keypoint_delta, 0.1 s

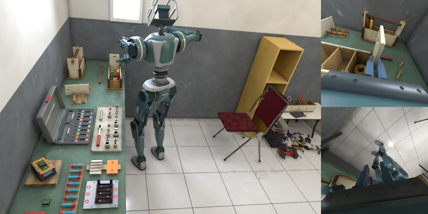R 142 869 2325, -2 96 -26, 95 -6 -31, 31. L -317 989 2216, -93 34 -16, -17 0 98, 7. Base. Camera 1143, 6 56 83, 99 -11 0

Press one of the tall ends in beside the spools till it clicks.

R500500500 L500504501502499493499499507
